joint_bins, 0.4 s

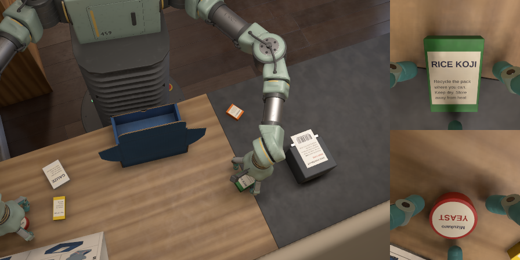R joints 99 39 -111 53 -105 98 68, 621 -395 862, -1 0 -100, -7 100 0, 73, tips 0 -45 146, 38 22 146, -38 22 147. L joints 99 35 -111 60 -104 96 -138, 625 325 863, 0 0 -100, -66 -75 0, 89, tips 0 52 147, 45 -26 147, -45 -26 147. Torso joints 276. Base. Camera 901 -4 2024, -37 15 -92, 23 97 6

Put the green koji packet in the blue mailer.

128 128 128 128 128 128 128 132 128 128 128 128 128 128 128 128 128 128 128 128 128 128 128 128 160 128 128 128 128 128 128 128 128 128 128 128 128 128
